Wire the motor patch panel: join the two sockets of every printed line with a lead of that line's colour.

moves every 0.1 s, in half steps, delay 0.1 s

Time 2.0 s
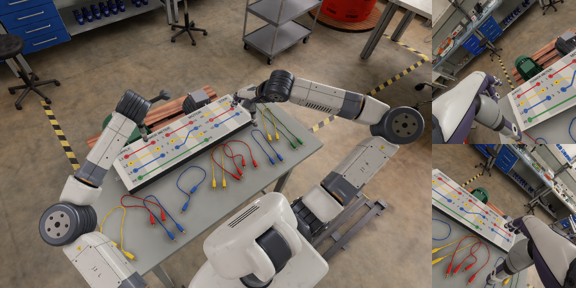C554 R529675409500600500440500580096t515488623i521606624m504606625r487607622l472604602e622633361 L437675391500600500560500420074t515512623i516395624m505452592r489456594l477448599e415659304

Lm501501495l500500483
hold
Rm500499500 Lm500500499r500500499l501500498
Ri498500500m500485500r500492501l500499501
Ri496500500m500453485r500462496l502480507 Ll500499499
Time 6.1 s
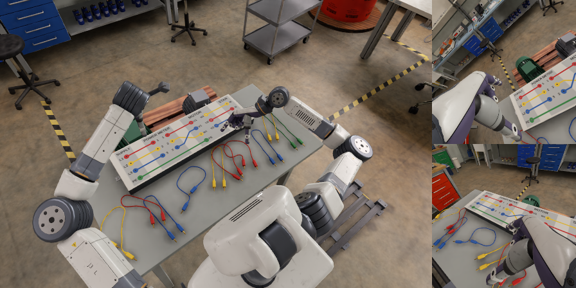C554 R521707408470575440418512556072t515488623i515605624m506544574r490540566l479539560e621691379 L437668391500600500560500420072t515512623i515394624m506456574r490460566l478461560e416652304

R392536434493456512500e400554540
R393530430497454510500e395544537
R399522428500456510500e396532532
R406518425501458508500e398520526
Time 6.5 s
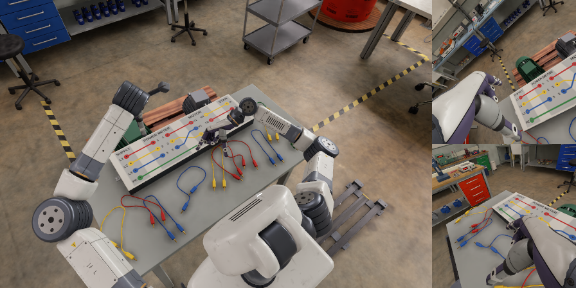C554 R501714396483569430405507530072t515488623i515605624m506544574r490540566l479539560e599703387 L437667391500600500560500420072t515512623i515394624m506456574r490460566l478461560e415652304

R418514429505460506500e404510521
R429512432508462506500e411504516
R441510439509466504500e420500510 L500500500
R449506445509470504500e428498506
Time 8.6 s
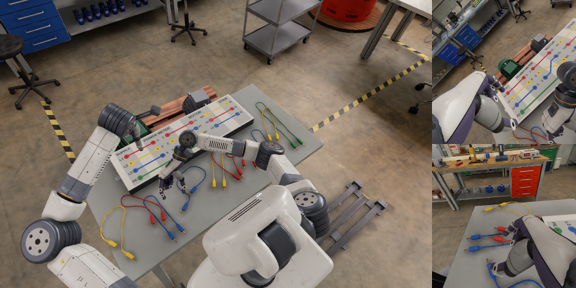C554 R463740361520576439405500469040t515508625i516583625m506544574r490540566l479539560e556713389 L438681382511599495535492407040t515492625i516417625m506456574r490460566l478461560e405665294

Rt500510500i500488500 L503562460495536484500t500490500i500512500
Rt500509500i500495500 L503562460496536485500t500491500i500505500e479546457
Rt500509500i500495500 L503562460496534485500t500491500i500505500
Rt500503499i500494499l500500499 L503562460495534484500t500497499i500506499r500500499
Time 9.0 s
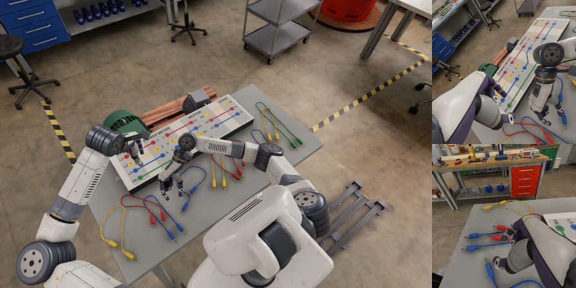C554 R463742361520577439405500469021t515520625i516570626m506544574r490540566l479539560e556714388 L439695373520597488508486401021t515480625i516430626m506456574r490460566l478461560e400677285

Rt501514496i502481495m500500498r500501498l500501498 L504560461495534484500t501486496i502519495m500500497r500500497l501500498
R500500500t500504499i500496499m500500499r500501500l500501500 L504562461494534485500t500496499i500504499m500500499r500500499l501500500
Rt501514497i501490497m500500498r500500498l500501499 L504564461496536485500t501486497i501509497m500500498r500500498l500500498
Rt500496501i499506502m500500501r500500501l500500501 L503562462496534485500t500504501i499494502m500500502r500500501l500500501
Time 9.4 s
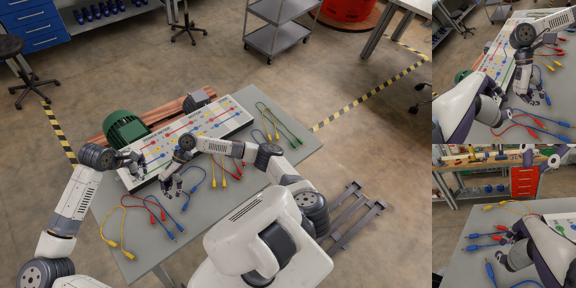C554 R463742361520577439405500469004t516532622i517557623m506544573r490541565l479539559e556714388 L441708364527594478481483403004t516468622i517443623m506456572r490460565l479461559e398687277

Rt499495502i498508502 L505562464495534484500t499505502i498492502
Rm500500502 L502558467494536485500r500500502
Ri499505501 L499552474495536486500i499495501
L496548482496534485500
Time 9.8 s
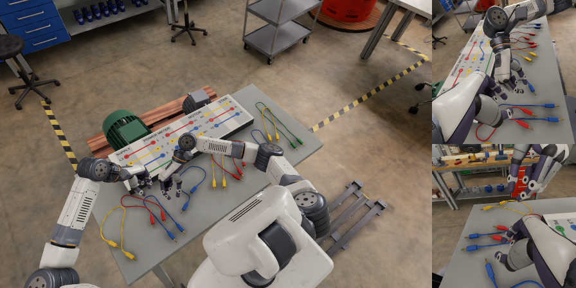C554 R463742360520577439405500469009t515529624i515563625m506544574r490541566l478539560e556714388 L441720356530590469458483411010t515471624i515437625m506456574r490460565l479461559e399696274

L495544486495534484500
L493540490495534484500
L493540492496536485500
L493540492495536486500
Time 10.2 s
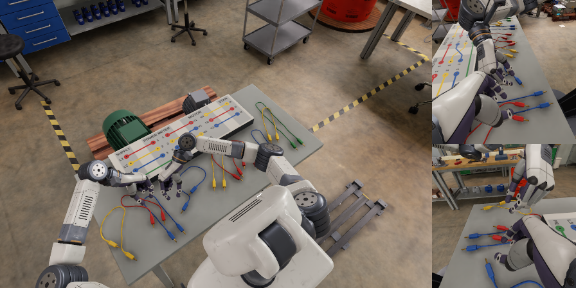C554 R463742360520577439405500469013t515527625i515566625m506544575r490541566l478539560e556714388 L440731352531585456432488428013t515473625i515434625m506456574r490460566l479461560e402702277

L494540491495536486500
L494540491495534486500e523508537
L494538491495532486500e523506537
L493534492497530488500e524506538
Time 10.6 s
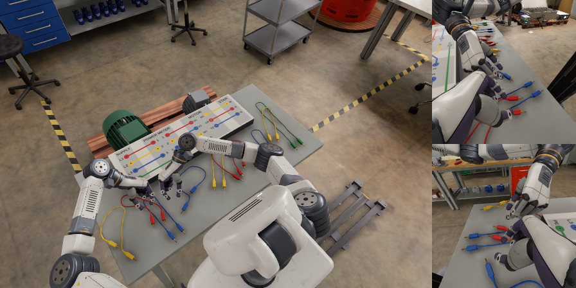C554 R463742361520577439405500469013t515527625i515566625m506544575r490541566l478539560e556714388 L439740349527580446414494449013t515473625i515434625m506456574r490460566l479461560e407705285

L496526495497522490500
L498516496498514493500
hold
L500502500500502500500
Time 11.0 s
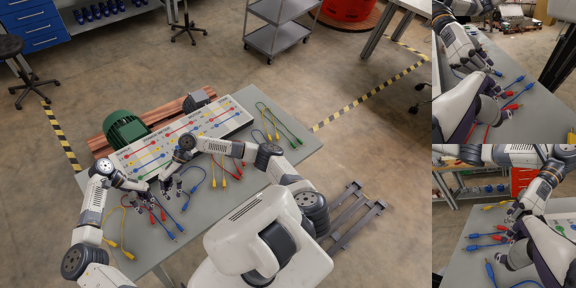C554 R463742361520577439405500469013t515527625i515566625m506544575r490541566l478539560e556714388 L438745348523576440407500464013t515473625i515434625m506456574r490460566l479461560e412706291

hold
hold
L508514496
L516528489502500501500
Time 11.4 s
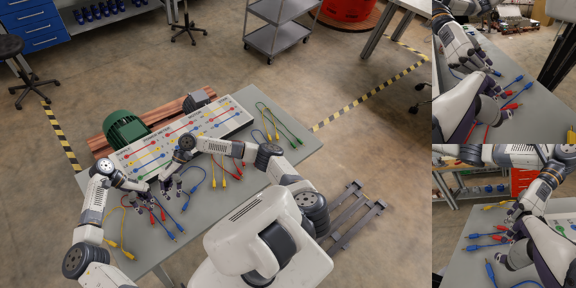C554 R463742360520577439405500469013t515527625i515566625m506544575r490541566l478539560e556714388 L438745348523576440406500465013t515473625i515434625m506456574r490460566l479461560e412706291

L519534484
L518530486
L512520491
hold
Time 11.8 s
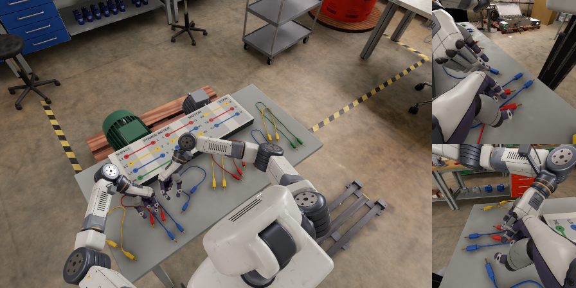C554 R463742360520577439405500469013t515527625i515566625m506544575r490541566l478539560e556714388 L441751345522577440406500465013t515473625i515434625m506456574r490460566l479461560e412710288

hold
hold
L500502500
L500506500
L500510500
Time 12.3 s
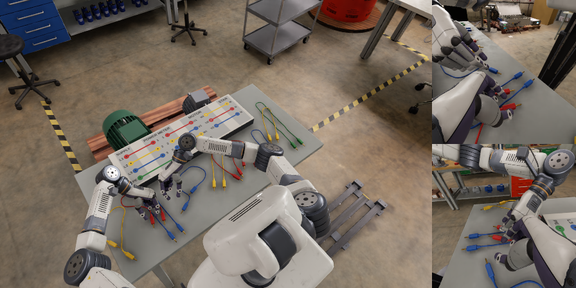C554 R463742361520577439405500469013t515527625i515566625m506544575r490541566l478539560e556714388 L442753345522577440406500465013t515473625i515434625m506456574r490460566l479461560e412711288

L500510500
L500510500
L500508500
L500508500
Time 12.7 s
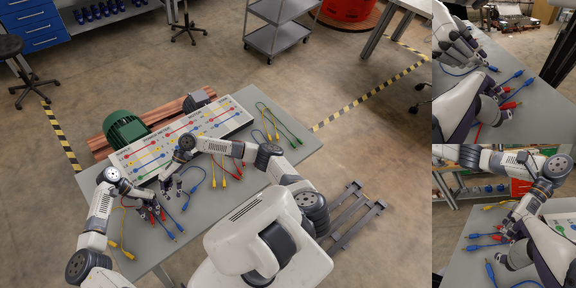C554 R463742361520577439405500469013t515527625i515566625m506544575r490541566l478539560e556714388 L442755345522577440406500465013t515473625i515434625m506456574r490460566l479461560e413711288

L500510500
L500510500
L500508500
L500508500
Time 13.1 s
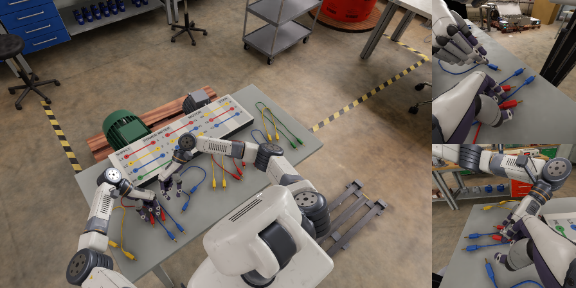C554 R463742361520577439405500469013t515527625i515566625m506544575r490541566l478539560e556714388 L442757345522577440406500465013t515473625i515434625m506456574r490460566l479461560e413712288

L500510500
L500500500
hold
hold
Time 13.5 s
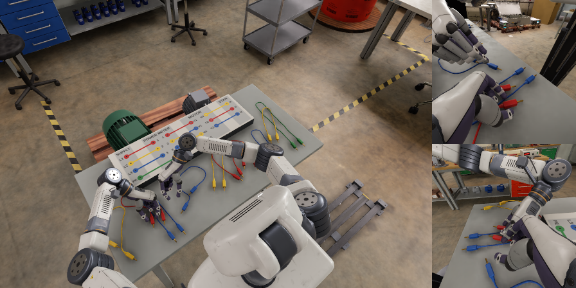C554 R463742360520577439405500469013t515527625i515566625m506544575r490541566l478539560e556714388 L442757345522577440406500465013t515473625i515434625m506456574r490460566l479461560e414712288

hold
hold
Li500499500
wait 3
L500502500
Lt500495500i500503501
Lt500494500i501509501
Li500505500
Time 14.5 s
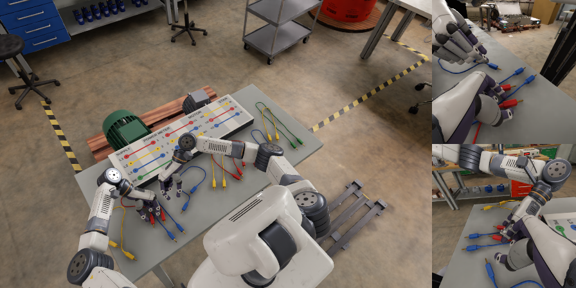C554 R463742360520577439405500469013t515527625i515566625m506544575r490541566l478539560e556714388 L442757345522577440406500465010t516471625i515435626m506456574r490460566l479461560e413712288

Lt499495500i500507499
Lt500498499i501506498
Lt500491497i502513496m500500498r500500498l500500499
L500500500t501482493i503521492m500500497r500500497l501500497
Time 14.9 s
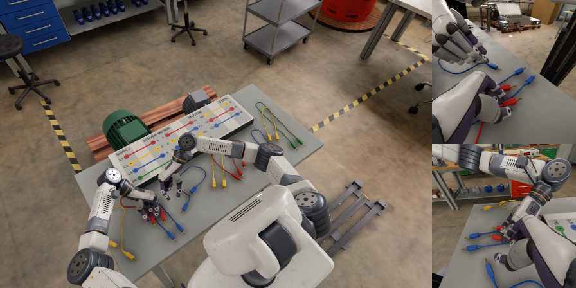C554 R463742360520577439405500469013t515527625i515566625m506544575r490541566l478539560e556714388 L442758345522577440406500465003t516467625i516441626m506456574r490460566l479461560e414712288

L498490499t501481493i503520492m500500497
R498502499 L494478498t500489497i502512496m500500497r500500497l501499497
R486510489 L472464487t501489497m500500497r500500497
R468520476500498500500 L449456475m500500497l500500498e470470477
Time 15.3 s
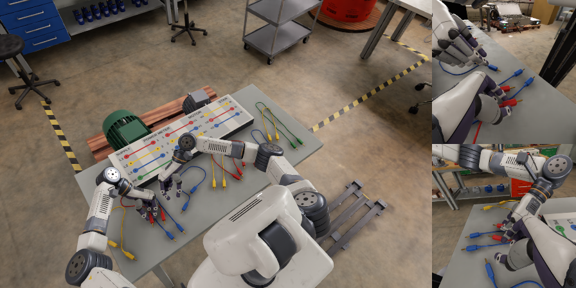C554 R463742360520577439405500469013t515527625i515566625m506544575r490541566l478539560e556714388 L441755344522577440406500465002t515466624i516443625m507456571r490460562l479460556e413712288

R454526468 L438460469m500500497r500500497l500500498e465460474
R452526467500498500500 L445470474e473468480
R468518479 L465482484m500500497r500499497l500499498
R488508493
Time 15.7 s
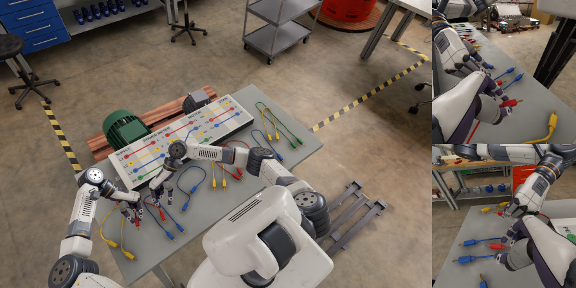C554 R454747354521576439405500468013t515527625i515566625m506544575r490541566l478539560e548716385 L429747338522577440406500465002t515466624i516443625m507456567r490460559l479460554e406705283

Lm500500497r500499498l500499498
hold
Lm500499498r500499499l500499498
hold
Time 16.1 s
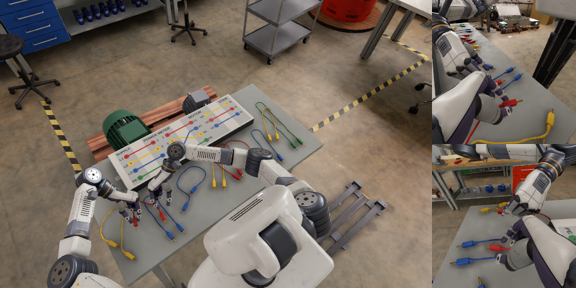C554 R453748354521576439405500468013t515527625i515566625m506544575r490541566l478539560e546717384 L428746338522577440406500465002t515466624i516443625m507456564r490459557l478459552e406704282

R500502500500498500500
R498508493500492500500 L500500500m500500499r499499499
R493516482500484500500
R489528474502478501500
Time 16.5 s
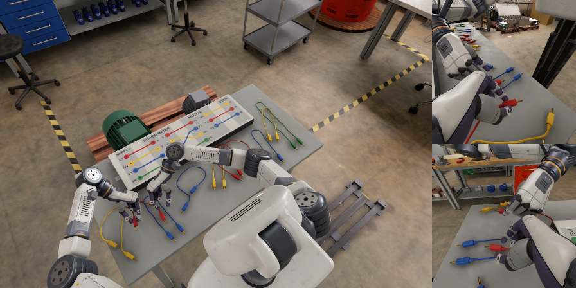C554 R453749353523576440407500464013t515527625i515566625m506544575r490541566l478539560e545717384 L428746338522577440406500465003t515466624i516443625m507455563r490458556l478458551e406704282

R486534472502474501500
R490534477500482500500
R497530488500492500500
R504520495
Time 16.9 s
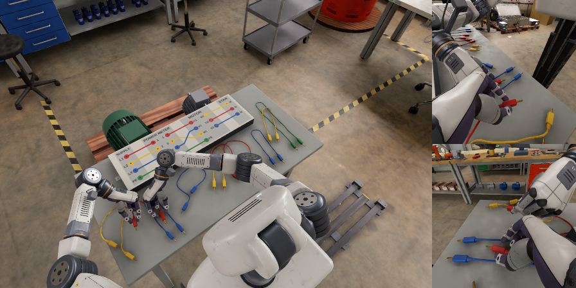C554 R451756348532577444413500451013t515527625i515566625m506544575r490541566l478539560e536718380 L428746338522577440406500465002t515466624i516443625m507455563r490458556l478458551e406704282

R503508500
R500504500
Rt500505500i500496500
hold
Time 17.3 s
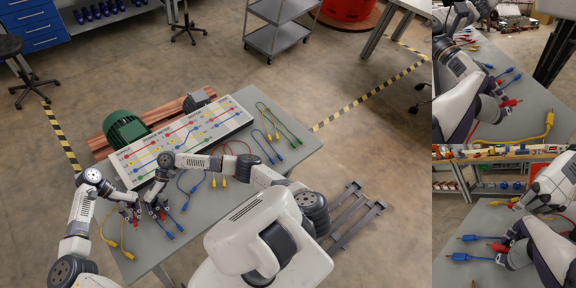C554 R451757348532577444413500450012t516528625i515566625m506544575r490541566l478539560e536719379 L428746338522577440406500465002t515466624i516443625m507455563r490458556l478458551e406704282

Rt499506500i500495500
Rt499505500i501495500
Rt499505500i501495500
Rt499507498i501493498m500500499
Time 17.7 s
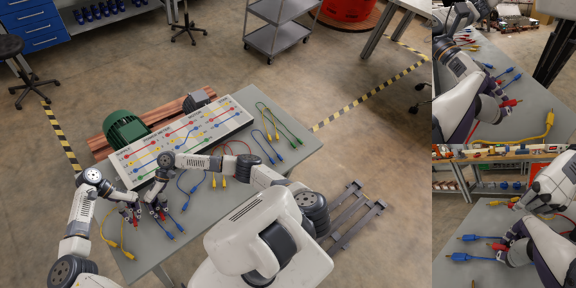C554 R451758347532577444413500450004t516533625i516560626m506544574r490541566l478539560e536719379 L428746338522577440406500465002t515466624i516443625m507455563r490458556l478458551e406704282

Rt500516494i502485494m500500497r500500497l500500498
Rt501521492i503481492l501500497
R500500500t500516494i502487495m500500497r500500497
R500488500t500510497i502491497m500500497r500500497l501501497
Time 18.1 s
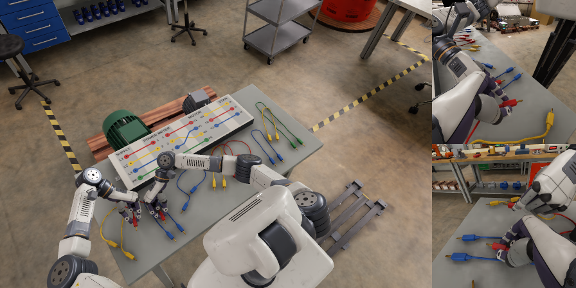C554 R451758347532577444413500450001t516535624i516558625m506544572r490541563l479539557e536719379 L428746338522577440406500465002t515466624i516443625m507455563r490458556l478458551e406704282

R502474501m500500497
R505456504m500500497r500500497l500500498
R508444506m500500497r500500497l500500498
R506456505
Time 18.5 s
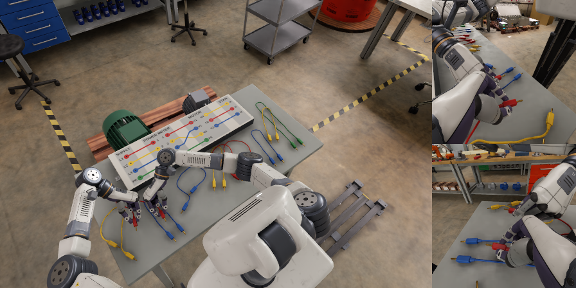C554 R451753348532577444413500451001t516535624i517559625m506544569r490541561l479540555e537718380 L428746338522577440406500465002t515466624i516443625m507455563r490458556l478458551e406704282

R503478502m500500497r500501497l500501498
hold
Rm500500497l500501498
hold
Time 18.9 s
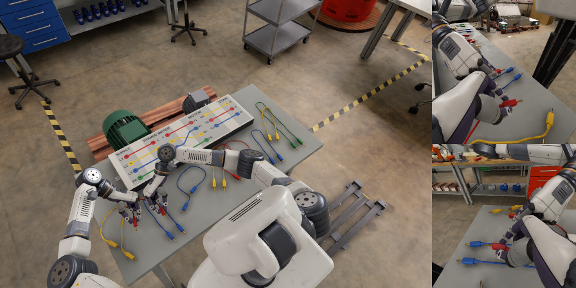C554 R452746348532577444413500451001t516535624i517559625m506544565r490541557l478541552e538716382 L428746338522577440406500465002t515466624i516443625m507455563r490458556l478458551e406704282

Rt501510496m500501498r499501499l500501499
hold
R502492504503498502500e504488508 L503492500505500504500
R504484505510498507500 L504482501510500507500
R507468510519500512500 L508470503517498510500
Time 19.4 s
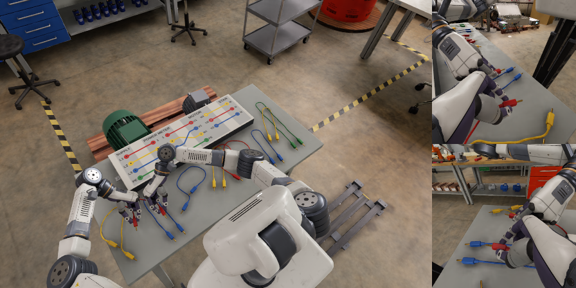C554 R452746349532577445413500450002t516535624i517559625m506545563r490542556l478542551e538715382 L429746338522578441406500465002t515466624i516443625m507455563r490458556l478458551e405704281

R511458516525500516500 L511458506525496514500
R510450520529500521500 L514448505531494515500
R510448520529500521500 L516446505532494517500
R513446520532498521500t502510497r500501500 L515446506534494518500
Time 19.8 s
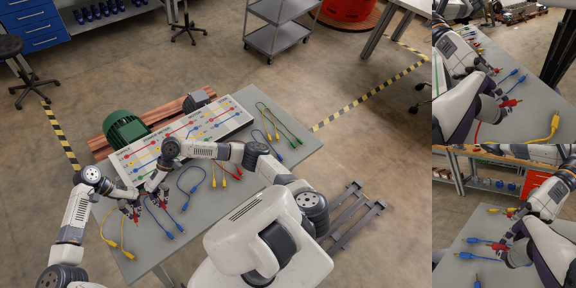C554 R454738352522589460414498450002t516535624i517559625m506545563r490542556l478542551e543710387 L430738340515589456407497463002t515466624i516443625m507455563r490458556l478458551e401701274

R513448520532498521500 L515448506534494518500
R511452526530498523500 L512452511534494518500
R506458532530498523500 L507458520532496517500
R499472549532498521500 L497470538532496517500e493484492
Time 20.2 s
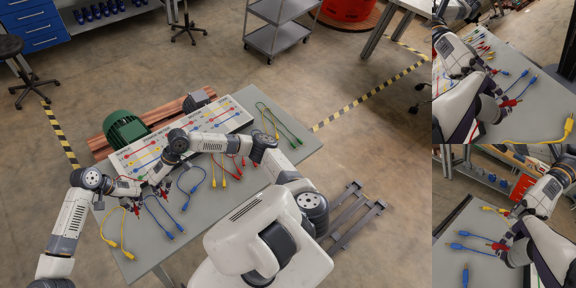C554 R456727358506598482415496448002t517535624i517559625m506545563r490543556l478542551e550704392 L433727342503598480410494457002t515466624i516443625m507455563r490458556l478458551e398697267

R489486564530500520500 L487486555532494517500e496486502
R483496577530500523500 L479496569534494518500e502498511
R482502581530498523500 L474502575534496518500t502487496i502513495r500499500e506506519
R481504583532498521500e521494506 L474502578534496518500t502485495i503516494
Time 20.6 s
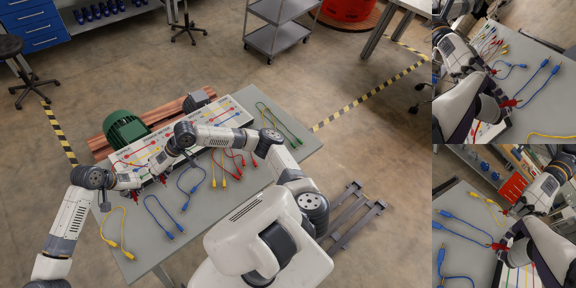C554 R453723372490599506416494446002t517535624i517559625m506545563r490543556l478542551e554700394 L430723354490599505412494452002t515466624i516443625m507455563r490458556l478458551e397695267

R481504583532500521500e519494504 L474504578534494518500t502482494i503518493
R480504584530500523500 L473504580534494518500t503480493i504520492
R479506582530498523500t502513496i501487495 L473506577534494518500t503477491i504522490
R480506584533498522500t502510497i501490496 L473506580534494518500t504475490i502525488
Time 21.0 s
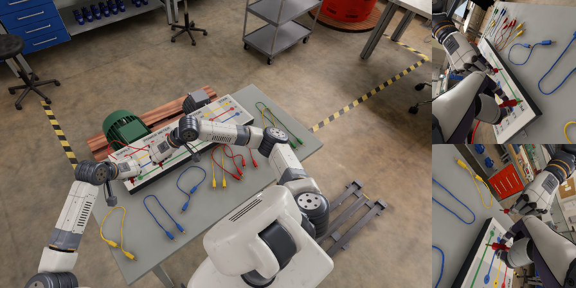C554 R448724391474593528417494444002t517535624i517559625m506545563r490543556l478542551e558700395 L424723372477593529415495448002t514466624i519443626m507455563r490457556l478458551e399696272

R481506583533500522500t502513496i502487495 L473508580533496519500t507477491
R479506582530500523500t501512497i502489496 L474508578533496519500t510477491
R479510582529498521500t501514496i502487495 L473512577534494518500t511476490
R474520575526498519500t501517494i502484494 L469522572529494514500
